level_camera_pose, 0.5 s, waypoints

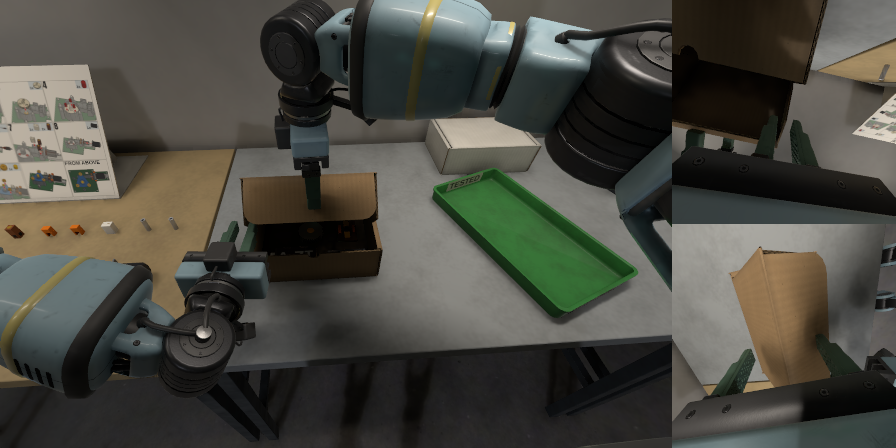R -39 306 394, -1 99 10, 11 10 -99, 85. L -151 358 331, 0 13 99, -100 -1 0, 19. Base. Head -5 46. Camera 499, 0 72 69, 100 0 0
R490577349499599510511510401085 L462589333500513599400499500019 B500500500 E500500

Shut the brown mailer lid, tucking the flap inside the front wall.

R490577349499599511511511401085 L455591334537533587408498540012
